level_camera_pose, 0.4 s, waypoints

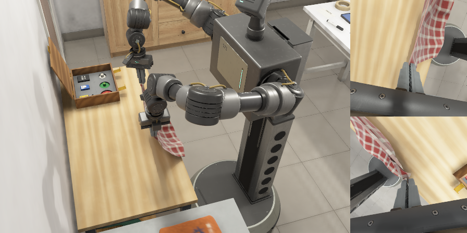R -141 1076 1303, 9 98 -16, -95 13 27, 3. L -78 1094 1004, -6 99 15, 96 2 29, 2. Base. Camera 2111, 0 71 71, 100 -1 0
R465769576509598484405513527003 L480773501494599515596502529002 B500500500

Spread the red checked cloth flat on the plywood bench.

R447789571499599484404504527005 L463792496484598511595512528000
